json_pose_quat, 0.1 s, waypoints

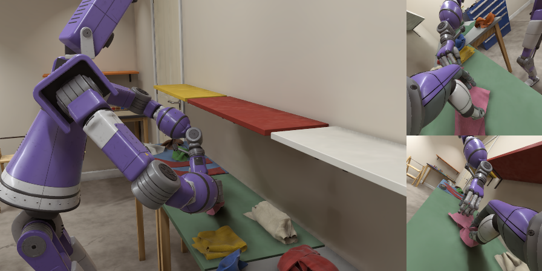R 460 -20 55, 18 47 -86, 33 80 50, 0, tips 14 40 123, 21 54 125, 4 54 125, -13 50 122. L 450 112 54, -1 0 -100, 12 99 0, 60, tips 15 -10 125, 21 -84 125, 4 -84 125, -13 -85 122. Base. Camera 17 -1287 605, 31 93 -22, 95 -32 -2
{"right": {"position": [0.460, -0.020, 0.055], "rotation": [0.046, 0.185, 0.947, 0.257], "gripper": 0.000, "thumb": [0.014, 0.040, 0.123], "index": [0.021, 0.054, 0.125], "middle": [0.004, 0.054, 0.125], "ring": [-0.013, 0.050, 0.122]}, "left": {"position": [0.450, 0.112, 0.054], "rotation": [0.003, -0.061, -0.998, 0.000], "gripper": 0.060, "thumb": [0.015, -0.010, 0.125], "index": [0.021, -0.084, 0.125], "middle": [0.004, -0.084, 0.125], "ring": [-0.013, -0.085, 0.122]}, "base": [0.000, 0.000, 0.000]}

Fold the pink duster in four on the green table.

{"right": {"rotation": [0.047, 0.185, 0.948, 0.253], "thumb": [0.016, 0.045, 0.121], "index": [0.021, 0.050, 0.124], "middle": [0.004, 0.052, 0.124], "ring": [-0.012, 0.050, 0.122]}, "left": {"position": [0.445, 0.096, 0.028], "rotation": [0.003, -0.063, -0.998, 0.000], "gripper": 0.063, "thumb": [0.015, -0.008, 0.125], "index": [0.021, -0.086, 0.125], "middle": [0.004, -0.086, 0.125], "ring": [-0.013, -0.087, 0.122]}}
